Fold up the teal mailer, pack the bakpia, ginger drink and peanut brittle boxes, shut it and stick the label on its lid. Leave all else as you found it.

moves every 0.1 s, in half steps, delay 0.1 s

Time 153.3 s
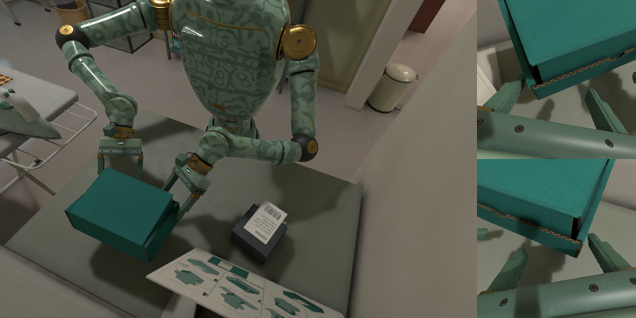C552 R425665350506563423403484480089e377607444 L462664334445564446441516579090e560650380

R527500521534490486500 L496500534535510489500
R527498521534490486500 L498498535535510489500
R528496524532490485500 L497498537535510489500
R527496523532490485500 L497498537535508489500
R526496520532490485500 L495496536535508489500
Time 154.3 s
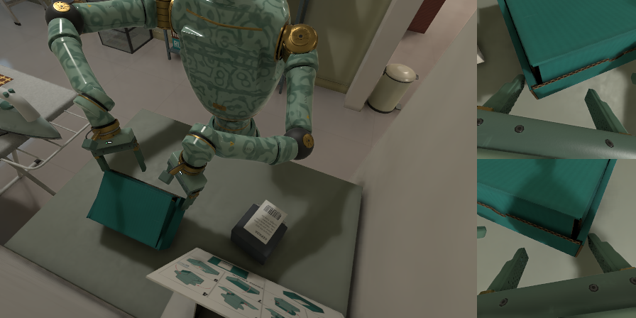C552 R428662356523592469404518480089e383591436 L465661340463593493442483580090e549633370

R509474478518492487500 L480474492524506497500
R509476478516492486500 L480476492521506498500
R508478480515492488500 L479478493521508499500
R511480479514494489500 L480478492518506500500
R513484480513494489500 L480480492518506500500
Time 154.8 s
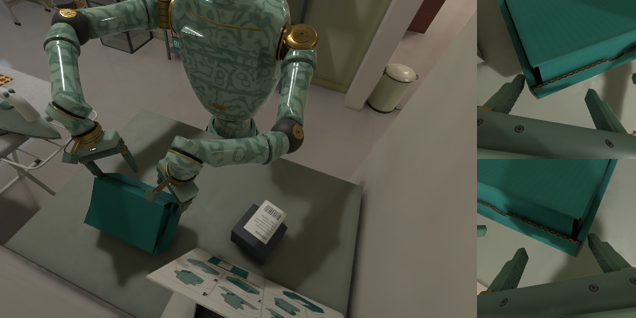C552 R425657351530594486405528484089e391593428 L463656335470595510440473575090e538623367

R514488487507494490500 L482486500
hold
hold
hold
hold
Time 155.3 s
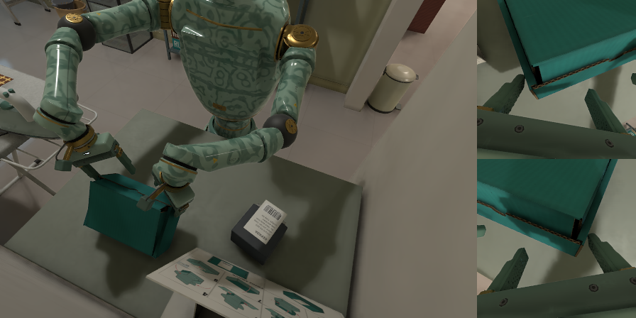C552 R425656349532594491406530485089e394593425 L462655333472595514440471574090e535620367

hold
hold
hold
hold
hold
